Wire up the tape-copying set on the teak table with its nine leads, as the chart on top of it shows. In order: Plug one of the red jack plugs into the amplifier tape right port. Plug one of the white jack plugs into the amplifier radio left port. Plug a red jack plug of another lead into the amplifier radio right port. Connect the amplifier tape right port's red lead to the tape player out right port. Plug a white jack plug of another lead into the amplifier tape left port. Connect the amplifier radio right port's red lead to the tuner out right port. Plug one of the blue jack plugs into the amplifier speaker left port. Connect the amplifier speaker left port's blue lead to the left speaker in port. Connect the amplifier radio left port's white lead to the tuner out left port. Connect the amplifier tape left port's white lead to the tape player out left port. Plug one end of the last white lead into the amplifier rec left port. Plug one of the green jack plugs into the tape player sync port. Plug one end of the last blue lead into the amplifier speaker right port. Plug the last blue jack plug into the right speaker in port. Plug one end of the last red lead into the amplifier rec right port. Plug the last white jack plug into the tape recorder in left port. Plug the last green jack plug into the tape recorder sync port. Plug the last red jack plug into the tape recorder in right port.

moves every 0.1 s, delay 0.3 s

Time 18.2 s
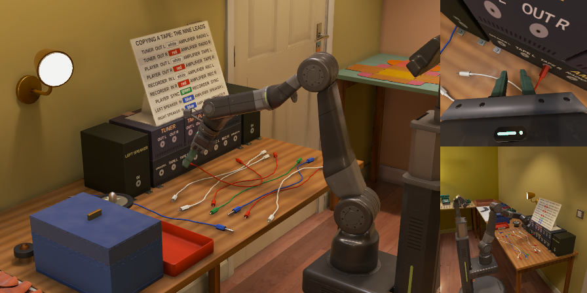C521 R466716783447585503506500600024e566624733

R497501482500481499500
R497501482500480499500
R498500483500480500500
R498500483500481500500
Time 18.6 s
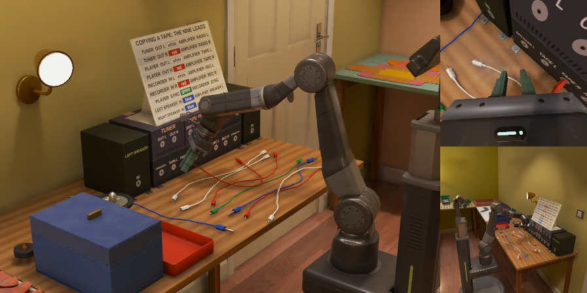C521 R465717775449585489478500598024e564625734

R498500483500481499500
R497500482500481499500
R497501482500481500500
R498502483500481500500
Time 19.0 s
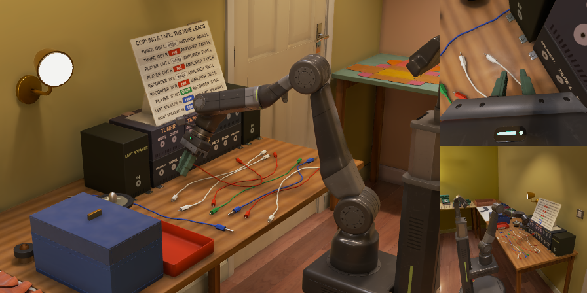C521 R463717767455586475451500587024e561626735

R498503483500481500500
R497504483500481499500
R497506484501482500500
R497508487501483500500
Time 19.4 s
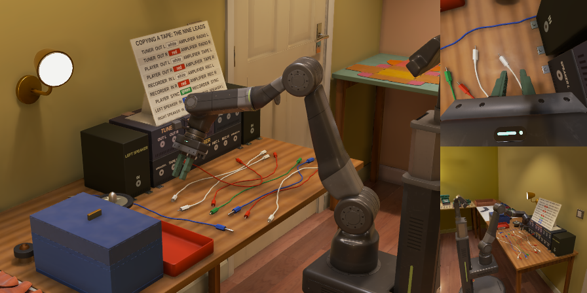C521 R462718760464586463429500570024e556628736

R498508491500486500500
R499507494500491500500
R501503497500496500500
hold
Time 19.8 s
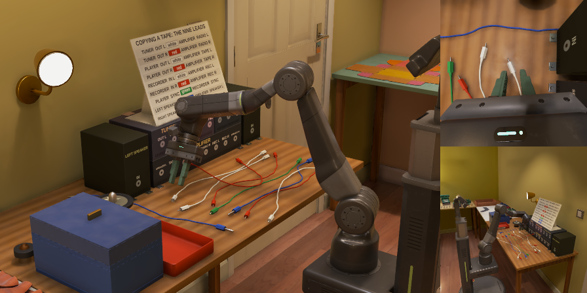C521 R460721754475587456413500549024e550631737

hold
R501499500500500500500
R500501499
R499507496
R499514493500499500500
